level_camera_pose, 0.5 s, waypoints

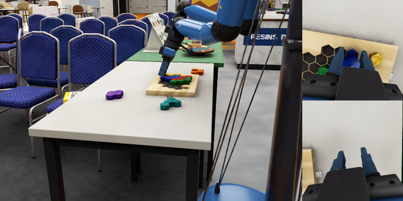R 77 246 1639, -38 89 26, 7 -26 96, 38. L 49 324 1393, -33 94 7, 20 0 98, 38. Base. Camera 379, 0 31 95, 100 1 0
R519561660462589526507474596038 L512581598467594507520500598038 B500500500

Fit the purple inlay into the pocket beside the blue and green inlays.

R509562641459588523507478597081 L511572578462591516547504588049
